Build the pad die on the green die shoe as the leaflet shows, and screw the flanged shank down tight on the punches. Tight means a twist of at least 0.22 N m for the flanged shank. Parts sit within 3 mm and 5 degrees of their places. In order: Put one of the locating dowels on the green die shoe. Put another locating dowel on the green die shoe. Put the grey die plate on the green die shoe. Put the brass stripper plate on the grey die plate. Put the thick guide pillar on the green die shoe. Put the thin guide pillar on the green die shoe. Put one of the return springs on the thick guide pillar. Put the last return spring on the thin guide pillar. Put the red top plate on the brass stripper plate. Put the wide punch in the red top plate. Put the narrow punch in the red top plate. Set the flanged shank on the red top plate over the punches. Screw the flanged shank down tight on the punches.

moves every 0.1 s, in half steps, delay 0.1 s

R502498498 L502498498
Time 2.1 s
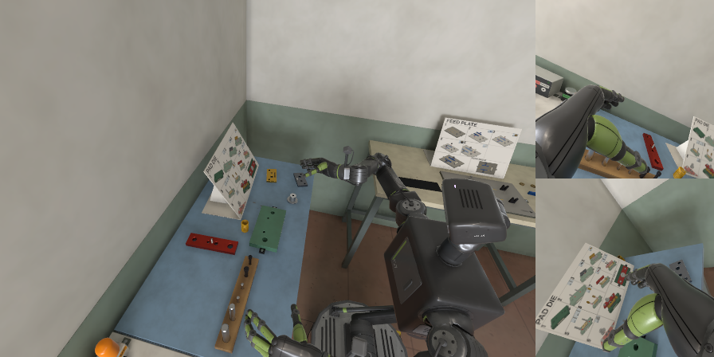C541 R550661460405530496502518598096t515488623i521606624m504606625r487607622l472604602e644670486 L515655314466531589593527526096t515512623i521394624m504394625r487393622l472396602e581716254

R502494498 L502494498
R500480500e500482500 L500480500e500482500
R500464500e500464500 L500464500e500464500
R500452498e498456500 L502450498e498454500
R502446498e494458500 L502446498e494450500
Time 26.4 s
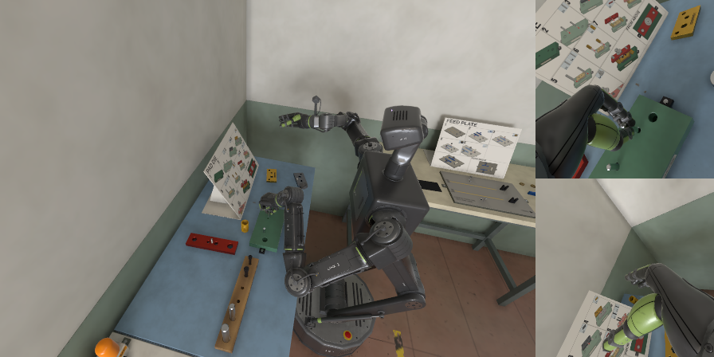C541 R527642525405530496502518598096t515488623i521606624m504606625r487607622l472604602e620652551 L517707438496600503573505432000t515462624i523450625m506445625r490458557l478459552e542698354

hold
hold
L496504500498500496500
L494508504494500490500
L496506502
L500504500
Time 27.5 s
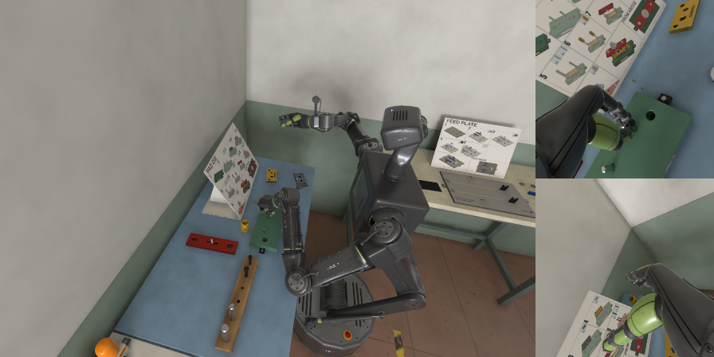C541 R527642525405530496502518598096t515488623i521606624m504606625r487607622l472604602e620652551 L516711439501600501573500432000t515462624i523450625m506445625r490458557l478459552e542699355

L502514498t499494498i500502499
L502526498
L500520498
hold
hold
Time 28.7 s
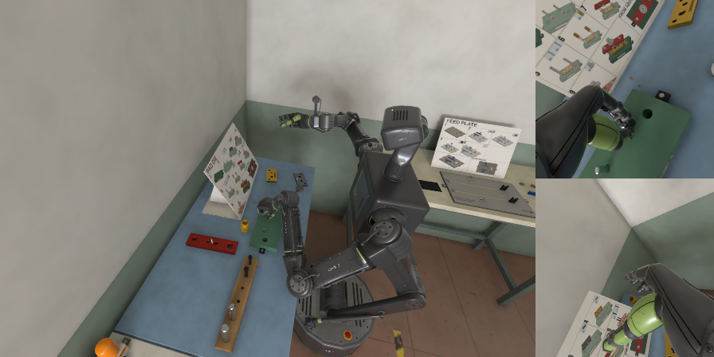C541 R527642525405530496502518598096t515488623i522605624m505606625r488569617l473581609e620652551 L516715439501600501573500432000t515463624i524451625m506446625r490458557l478459552e543700354

Rr502485460l505472453
Rr501498486l501496471
Rr500500498l500500493
Rr500500498l500500498 Lt500495498i499500500m500504498
Rr500500498l500500498 L502498498t500498500i499500500m500501500
Rr500500498l500500498 L502496498t500501500i500499500m500499500
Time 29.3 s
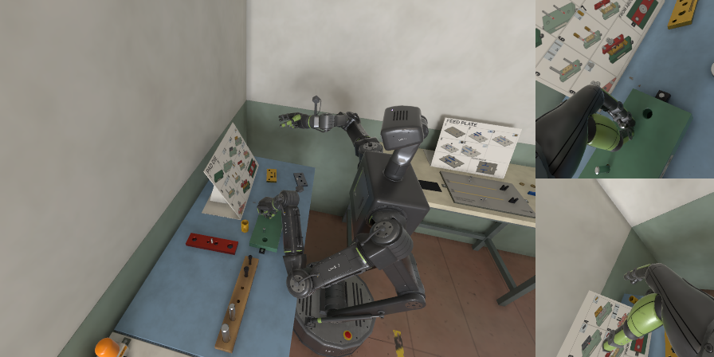C541 R527642525405530496502518598096t515488623i524605624m506606625r490540568l479538561e620652551 L516715439501600501573500432000t515463624i523451625m506445625r490458557l478459552e543700354

Rr500500498l500500499 Lt500503500i501497500m500497500
L500494498t500505500i501493501m500495500
L502472498t500518500i501481500m500484500r500501504l500501503
Rl500501500 L502448494500502500500t500514500i501480500m500484500l500501504
L499440476500506504500t500509500i500484500m500489500l500501503
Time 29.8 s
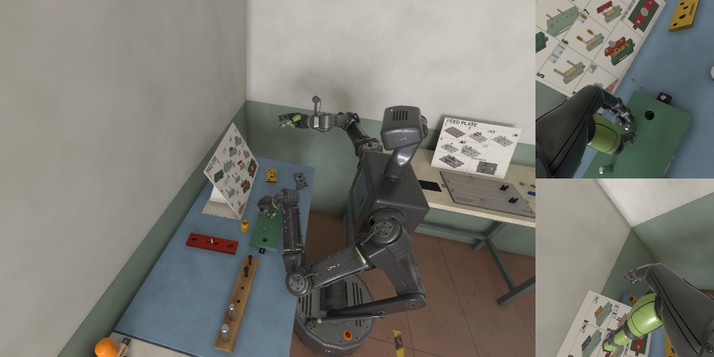C541 R527642525405530496502518598096t515488623i524605624m506606625r490540566l479538560e620652551 L516711439501600501573500432022t515474624i524439625m506435625r490458559l478460554e543699354

L494442452498512510500i499493500r500500502
L492454424497518516500r500500502l501500502
L491466403497524518500
L489472393495526520500r500500502
L489472395495528520500r500500502l500500502
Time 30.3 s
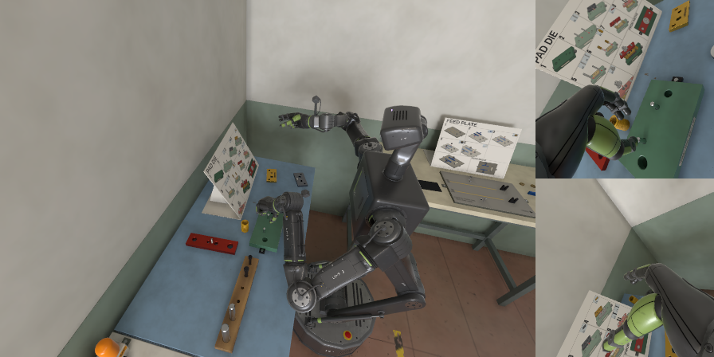C541 R527642525405530496502518598096t515488623i524605624m506606625r490540566l478539560e620652551 L513699421488599499561507421036t515479624i524428625m506428625r490459563l479460557e541693341

L489472397497528520500
L487474397497526522500r500500502
L487474395495526522500r500501501l500501501
L489476393495526520500r500501501
L489478393497526520500
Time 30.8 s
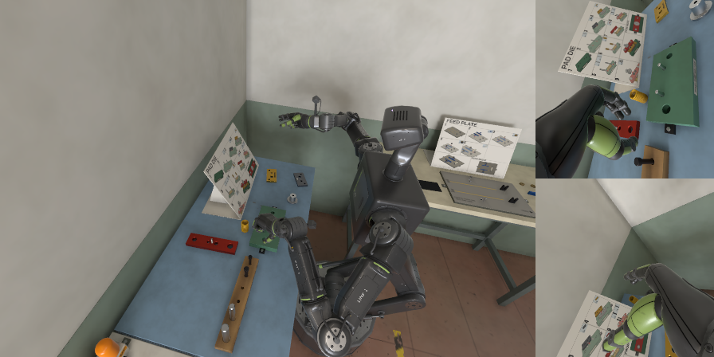C541 R527642525405530496502518598096t515488623i524605624m506606625r490540566l478539560e621652551 L508691390466594501534513407036t515479624i523428625m506428625r490459565l478461559e561681305

L487478393495526520500
L487476395487524511500
L485476397482522503500
L485480399480520499500
L485482399478518499500
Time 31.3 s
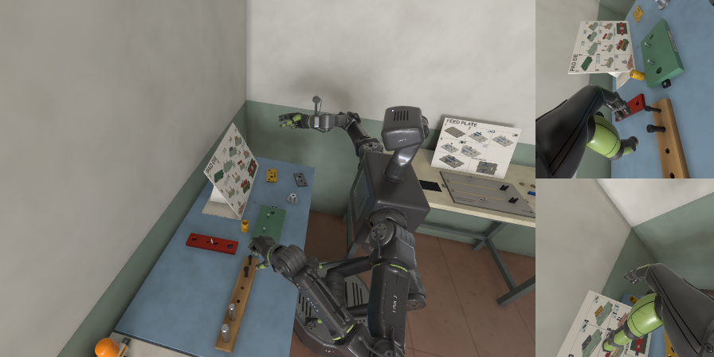C541 R527642525405530496502518598096t515488623i524605624m506606625r490540566l478539560e620652551 L504685361458591499512504401036t515479624i523428625m506428625r490460566l478461560e578662290

L485482399478518499500
L487482397478518499500
L487484397478518499500
L487484397478518501500
L487486401478518499500
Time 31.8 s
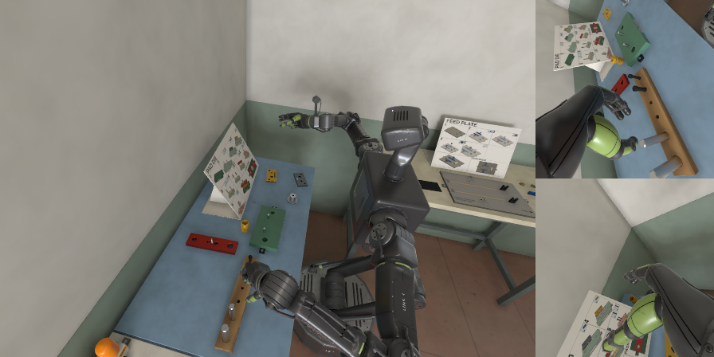C541 R527642525405530496502518598096t515488623i524605624m506606625r490540566l478539560e620652551 L499680332457589488495485401036t515479624i523428625m506428625r490460566l478461560e580656289

L487486405478518499500
L490490421480514499500
L493492444484510499500
L497496470
L500498492
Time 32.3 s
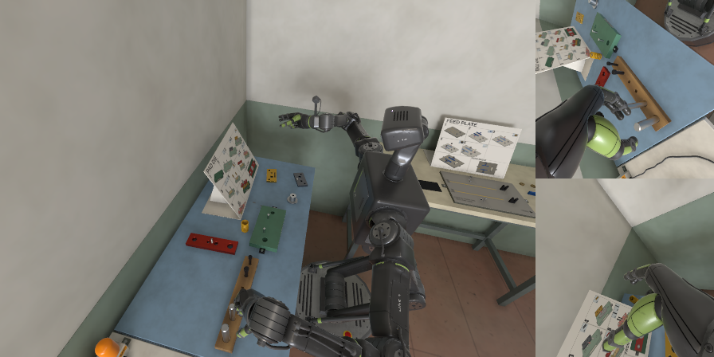C541 R527642525405530496502518598096t515488623i524605624m506606625r490540566l478539560e620652551 L496678313455587481483471406036t515479624i523428625m506428625r490460566l478461560e576659290

hold
hold
hold
hold
L500498504
hold
